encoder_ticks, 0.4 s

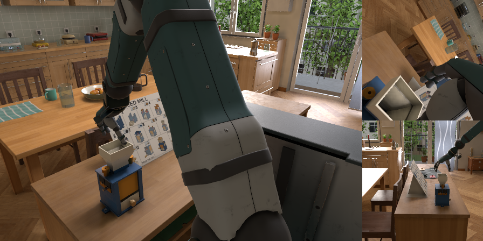R joints 110 29 104 8 -23, -146 -564 1079, -25 1 -97, -3 -100 -1, 88, tips 15 -5 125, 24 98 126, 6 98 125. Torso joints 739. Base. Camera 267 89 1474, -69 -60 -42, -66 75 1
3301,2380,3231,2138,1781,88,15,-5,125,24,98,126,6,98,125,739,0,0,2048

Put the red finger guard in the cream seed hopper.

3300,2380,3226,2142,1782,88,15,-5,124,24,98,125,6,98,125,739,0,0,2048
